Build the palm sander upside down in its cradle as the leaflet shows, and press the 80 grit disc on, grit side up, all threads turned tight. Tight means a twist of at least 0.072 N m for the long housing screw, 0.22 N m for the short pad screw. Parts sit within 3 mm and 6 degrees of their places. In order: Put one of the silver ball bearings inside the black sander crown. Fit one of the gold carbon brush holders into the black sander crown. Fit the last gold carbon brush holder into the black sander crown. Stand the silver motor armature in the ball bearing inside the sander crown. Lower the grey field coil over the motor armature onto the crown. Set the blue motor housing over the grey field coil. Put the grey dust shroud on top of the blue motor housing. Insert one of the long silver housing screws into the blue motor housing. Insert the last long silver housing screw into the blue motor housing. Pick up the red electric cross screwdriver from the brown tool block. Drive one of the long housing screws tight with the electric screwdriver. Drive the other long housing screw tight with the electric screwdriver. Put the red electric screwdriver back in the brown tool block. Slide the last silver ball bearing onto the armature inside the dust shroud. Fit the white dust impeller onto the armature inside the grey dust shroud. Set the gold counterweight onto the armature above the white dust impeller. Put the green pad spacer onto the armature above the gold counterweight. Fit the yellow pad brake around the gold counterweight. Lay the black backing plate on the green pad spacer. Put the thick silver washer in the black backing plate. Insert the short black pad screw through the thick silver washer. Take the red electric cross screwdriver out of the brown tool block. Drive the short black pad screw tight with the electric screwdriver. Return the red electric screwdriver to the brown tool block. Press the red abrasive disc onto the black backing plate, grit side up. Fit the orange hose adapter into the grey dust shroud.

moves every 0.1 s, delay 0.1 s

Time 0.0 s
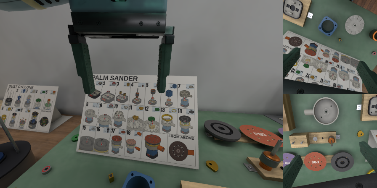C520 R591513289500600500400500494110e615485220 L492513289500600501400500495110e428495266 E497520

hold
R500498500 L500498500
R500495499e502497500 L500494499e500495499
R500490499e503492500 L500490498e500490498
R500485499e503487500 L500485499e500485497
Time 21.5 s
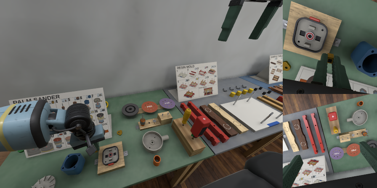C537 R567511332500600500404500471110e604484270 L453619303500600499406499466011e389544265 E484536

L540518504501507500500
L523521502
L509513501
L502504500
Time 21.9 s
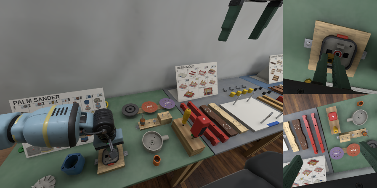C537 R567511332500600500404500471110e604484270 L465626304499600500404499472011e399549272 E484536

L500500500
hold
hold
L499502500
L499504500
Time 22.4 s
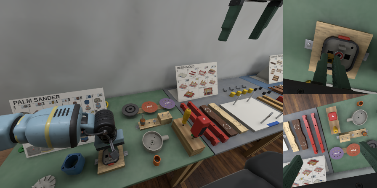C537 R567511332500600500404500471110e604484270 L465626304500600500404500472011e399549272 E484536

L500505500
L500505500
L500505500
L500504500
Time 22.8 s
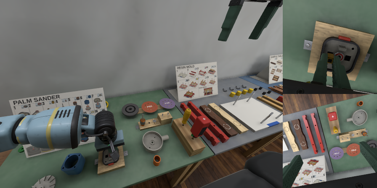C537 R567511332500600500404500471110e604484270 L465628304500600500404500472011e399551272 E484536

L500504500
L500505500
L500505500
L500504500
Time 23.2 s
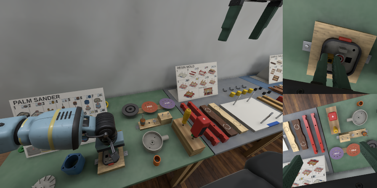C537 R567511332500600500404500471110e604484270 L465630304500600500404500472011e399552272 E484536

hold
hold
L500501500500500500510
L500501500500500500509
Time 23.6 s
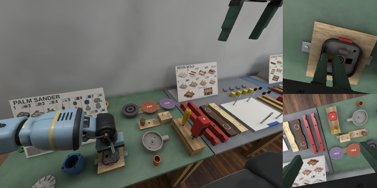C537 R567511332500600500404500471110e604484270 L465631304500600500404500472015e399552272 E484536

hold
hold
L500498499
L498487499
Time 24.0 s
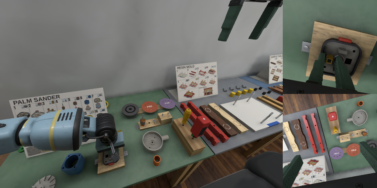C537 R567511332500600500404500471110e604484270 L465631304500600500404500472020e399552272 E484536

L494475498500499500500
L481472494500495500500
L466475489500490500503
L453483485500485500500e461485470
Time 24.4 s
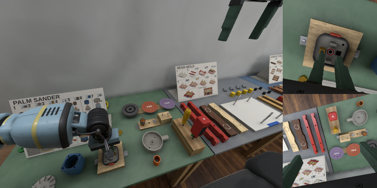C537 R567511332499600500404499471110e604484270 L457620301500600500406500465023e390546267 E484536

L445490483499482500500e457489462
L441496481499480500500e457496456
L441500481500479500500e461499453
L441503480500478500500
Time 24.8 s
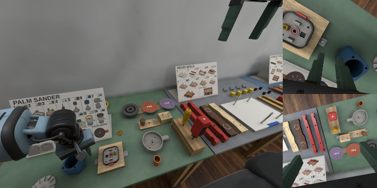C537 R567511332499600500404499471110e604484270 L432618293500600500421500439023e372543247 E484536

L442502481500477500504
L442503480499476501500
L441503480499475501500
L441503481500476501500e485502451
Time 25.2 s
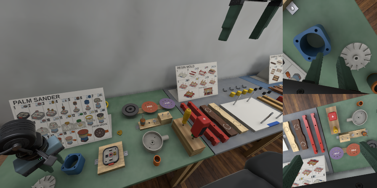C537 R567511332499600500404499471110e604484270 L406619284500600500448500414027e361545224 E484536

L441502481500477500500e489501452
L442502481500477500500
L442503481500478501500
L441504481500480501500
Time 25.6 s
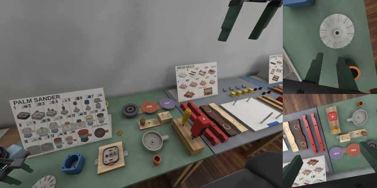C537 R567511332499600500404499471110e604484270 L380620276500600500481500402027e358547204 E484536

L441504481500482500500
L443507482500485500500
L448510483500488501500
L460515487499493501500
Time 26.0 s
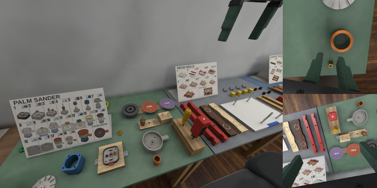C537 R567511332499600500404499471110e604484270 L355623267500600500505500400027e358549192 E484536

L475516492
L488510496
L497503499
hold
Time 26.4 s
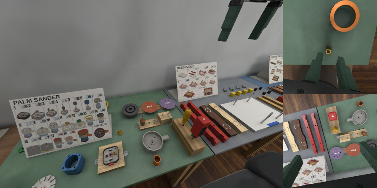C537 R567511332500600500404500471110e604484270 L348627265500600500507500400027e358549192 E484536

hold
L500511502500499500500
L500522503501498500500
L500524502500498500500
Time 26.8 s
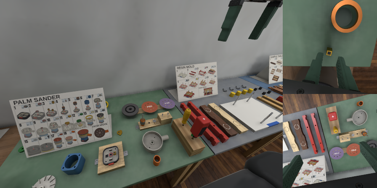C537 R567511332500600500404500471110e604484270 L349632265500600500508500400027e358550194 E484536

L499518501500499500473
L500510500
hold
hold
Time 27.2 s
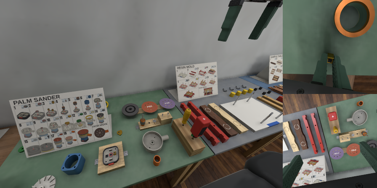C537 R567511332500600500404500471110e604484270 L348637266500600500509500400011e358551196 E484536

hold
hold
L503487502
L508474507e499492499
L519469517500499500500
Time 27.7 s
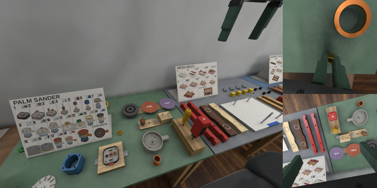C537 R567511332500600500404500471110e605484270 L350631267500600500509500400011e358549195 E484536

L531471526500498500500
L540477534500498500500
L545485538500497500500
L548490538500497500500
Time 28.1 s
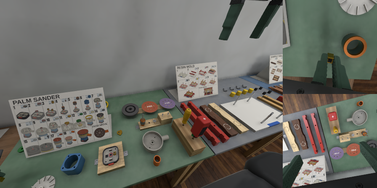C537 R567510332500600500404500471110e604484270 L366621280500600500512500401011e358546206 E484536

L549493537500497500500
L551493535500497500500e511493547
L553493530500497500500e513492544
L556493525500497499500e515494541
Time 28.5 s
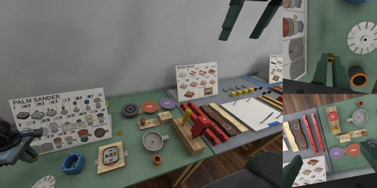C537 R567511332500600500404500471110e604484270 L389618296499600500517500401011e362544226 E484536

L558494520500496499500e516496538
L559493515501496500500e518495536
L561494509501497500500e520495535
L562493504500497500500
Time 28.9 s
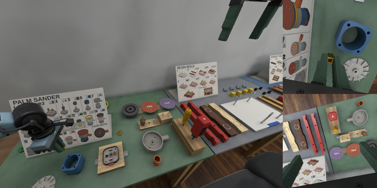C537 R567511332500600500404500471110e604484270 L415615303500600500522500403011e370542243 E484536

L561495499500497500500
L561498497500497500500
L560503496e530500533
L554512496500498499500e531504531
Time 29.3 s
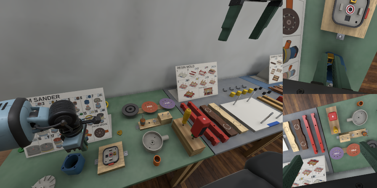C537 R567511332500600500404500471110e604484270 L442615302499600500526500403011e382541258 E484536

L545521497
L528527498
L513525500
L504516499
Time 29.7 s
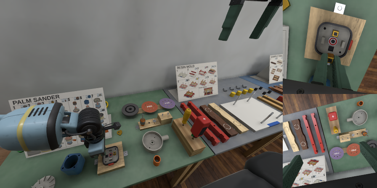C537 R567511332500600500404500471110e604484270 L455625301500600500527500404011e390547266 E484536

hold
hold
hold
L500501500
L500503500
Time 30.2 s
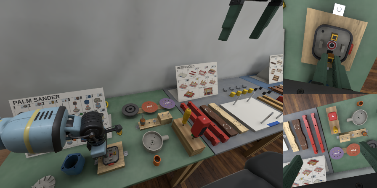C537 R567511332500600500404500471110e604484270 L456626301500600500527500404011e391547267 E484536

L500505500
L500505500
L500504500
L500504500
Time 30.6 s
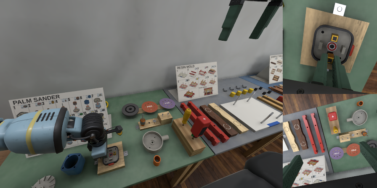C537 R567511332500600500404500471110e604484270 L456628301500600500527500404011e391549267 E484536

L500505500
L500505500
L500504500
L500505500
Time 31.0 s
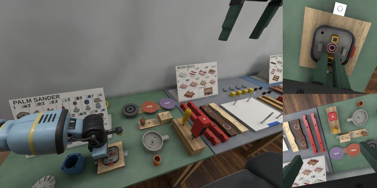C537 R567511332500600500404500471110e604484270 L456630301500600500527500404011e391550267 E484536

L500504500
L500502500
hold
hold
hold
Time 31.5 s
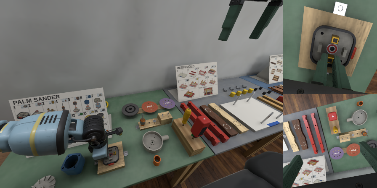C537 R567511332500600500404500471110e604484270 L456631301500600500527500404011e391550267 E484536

R501501500
R503501499
R507502498
R511504497501500500500
R514506496501499500500e511503491
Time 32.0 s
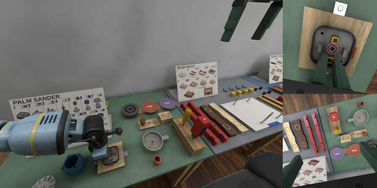C537 R570512331500600501404500471110e607485269 L456631301500600500527500404011e391550267 E484536

R516508495501499499500
R518510494502499499500
R520513493502498500500e519510488
R521515492501497501500e519511486
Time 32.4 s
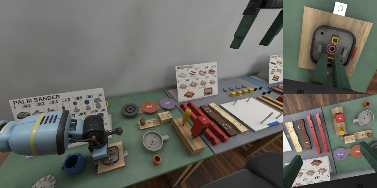C537 R578516329500600503405501469110e614489264 L456631301500600500527500404011e391550267 E484536

R521517491501497501500e521514487
R521520491502496501500e523518487
R519523492502496501500e523521487
R517527493502496503500e523525488
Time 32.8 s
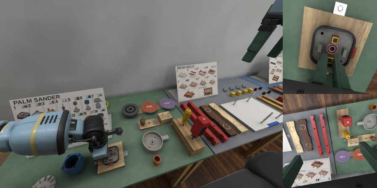C537 R587525325498600506407500463110e624496258 L456631302500600500527500404011e391551267 E484536

R513528495503496505500e524529489
R509530497504496506500e524533492
R504531500504497508500e522536495
R499532504504498511500e520540498
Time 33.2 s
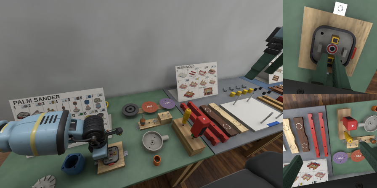C537 R591538324488599511409494458110e634511255 L456631302500600500527500404011e391550267 E484536

R492531510504500514500e517543503
R485529515504501517500e513544509
R477527520503502519500e509546515
R469523523502503520500e504546521
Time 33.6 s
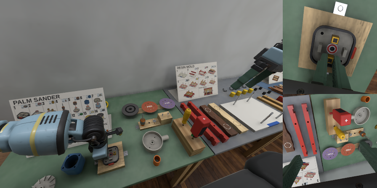C537 R585551330464592517413473459110e640531259 L456631302500600500527500404011e391550267 E484536

R462520525501503521500e499543525
R454515526500502521500e494543529
R447511524500500519500e488537534
R442507522499498517500e483530536
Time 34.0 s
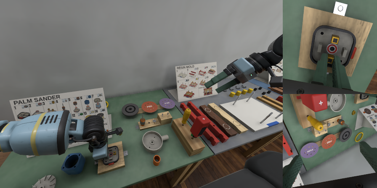C537 R566559340438577518424448461110e637549272 L455632302500600500527500404011e391551267 E484536

R437506518499495515500e478526539
R437504514499492511500e473518541
R438506511500490506500e469512541
R440508507501487501500e466506540
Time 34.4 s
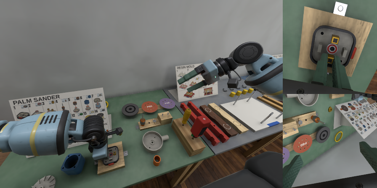C537 R538561346425565508439435455110e625558289 L456631301500600500527500404011e391550267 E484536

R445511504502485497500e464500538
R451514501503484493500e464495534
R457515499504483490500e463490531
R462515499506483488500e463485527
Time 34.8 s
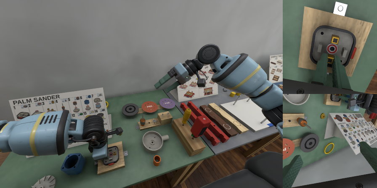C537 R516567347431572493446443438110e609556305 L456631301500600500527500404011e391550267 E484536

R468516499507483487500e463483524
R474514499507483485500e464480520
R479512499507484484500e465478517
R482509500507486485500e468477513
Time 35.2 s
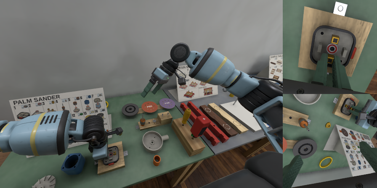C537 R504573346451586486455461420110e592547314 L456631302500600500527500404011e391551267 E484536

R486508501507487485500e469477510
R490504503507488485500e471477507
R493502504507489486500e473477505
R495502505507491487500e476479503
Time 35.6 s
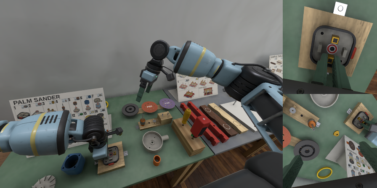C537 R498576347474596488464479409110e579537318 L456631302500600500527500404011e391550267 E484536

R497499505507492488500e477480502
R498498505506493489500e481483500
R500497505505495490500e483483499
R501497504504496492500e486486499
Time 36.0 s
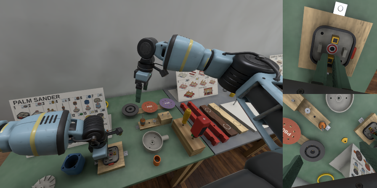C537 R497575349491600496472493404110e571529317 L456631302500600500527500404011e391550267 E484536

R500496504503496493500e489489498
R500497503503497495500
R500498502502499497500
R501499501501499498500
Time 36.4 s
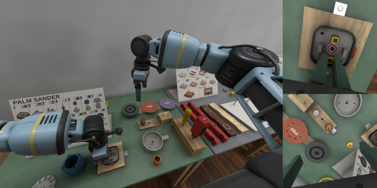C537 R498574350499600500476499403110e567526317 L456631301500600500527500404011e391550267 E484536

hold
R500500500
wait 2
R500505500500500500496 L500501500500500501510
R500512500500500500478 L499499500
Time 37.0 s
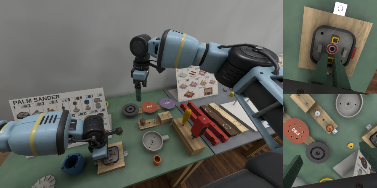C537 R498574350500600500477500403110e567526317 L456631301500600500527500404011e392550267 E484536

R500525501 L498487500
R499537501500500500474 L495474499500500499506
R500543500e503518503 L484470493
R500542500500500500476e501517503 L471473488500500500509
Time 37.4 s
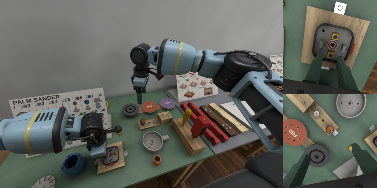C537 R497586350500600500477500403068e567533318 L454624301500600500527500404027e387545264 E484536

R500538499e502517502 L457480482
R500537499e501518502 L448489478499499500512
R499539500e499518502 L443496476
R499542500e498520502 L443500475500500500512e465498447
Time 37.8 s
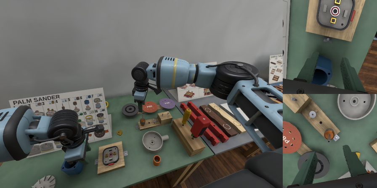C537 R497604350500600500477500403050e567541320 L434616292500600500528500404048e371542246 E484536

R500537501e498518501 L443500475e470499445
R500527501 L442500476500500501509e475502443
R500515500 L442501475e479505441
L442501475e485505443
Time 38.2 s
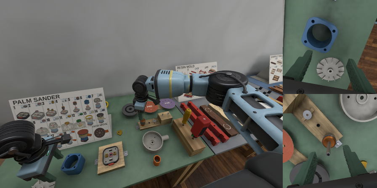C537 R497618350500600500477500403050e566546320 L409617281500600501528501404069e360543220 E484536

L442502474499500500500
L443501476
L444505476
L447509478
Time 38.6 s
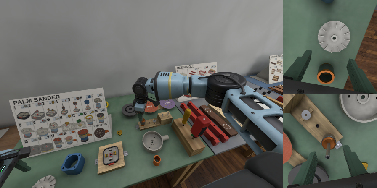C537 R497618350500600500477500403050e566546320 L384617270500600500528500404069e358546197 E484536

L460514483
L475516489
L489510495
hold
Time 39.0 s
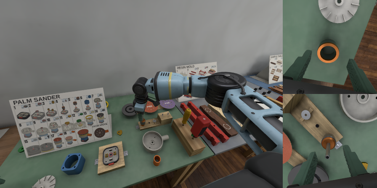C537 R497618350500600500477500403050e566546320 L368623263500600500528500404069e358549189 E484536

hold
hold
R502509500 L500501500
R503518500
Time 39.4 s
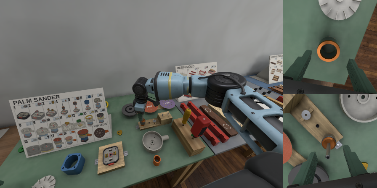C537 R498619350500600500477500403050e566547320 L368623263500600500528500404069e358549189 E484536

R503524500
R502525500
R501521499
R500515499500500500470
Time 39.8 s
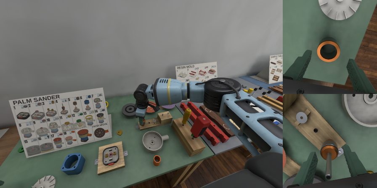C537 R499630350500600500476500403050e566553320 L368623263500600500528500404069e358549189 E484536

R500508500
hold
hold
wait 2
R500487499
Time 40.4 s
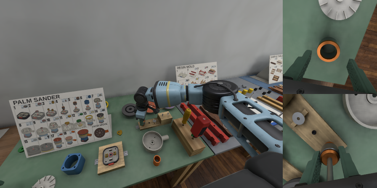C537 R499631350500600500476500403034e566554320 L368623263500600500528500404069e358549189 E484536

R498473497e505483500
R491464490e501478500
R484466481e495481500
R473475470500500500500e486486501 L500500500
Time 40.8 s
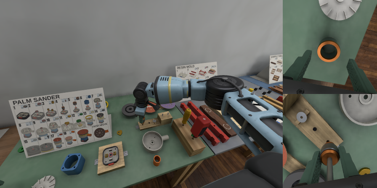C537 R496620347500600500476500403034e565547320 L368623263500600500528500404069e358549189 E484536

R465486461e478491501
R462494456e473496500
R460495454e469497498
R460497454e465498497
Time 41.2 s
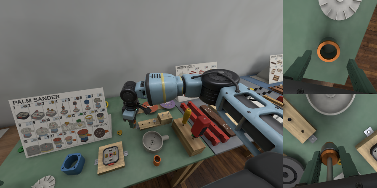C537 R481614330500600500476500403034e554544319 L368623263500600500528500404069e358548189 E484536

R460499454e463499495
R461502455e461502493
R464504459e463503491
R474512470500500501500
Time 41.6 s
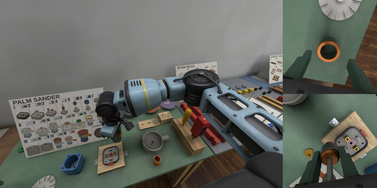C537 R464614309500600500476500403034e537544316 L368623263500600500528500404069e358549189 E484536

R484515482
R494511492
hold
R500500500
